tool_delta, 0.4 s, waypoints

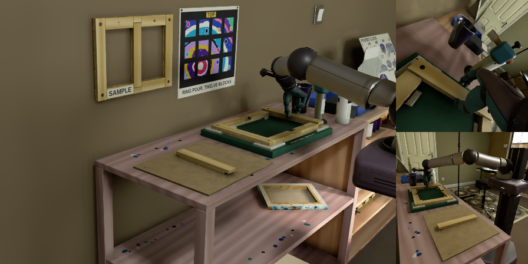R 398 528 1914, 3 100 -2, 69 -1 72, 32, tips 15 25 124, 24 72 125, 7 72 125, -10 42 56, -22 42 51. Base. Camera 584, 1 31 95, 100 -3 0

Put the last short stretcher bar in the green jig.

R500501508500500500485t502522494i498488497m499488496r500500500l501500501 B500500500
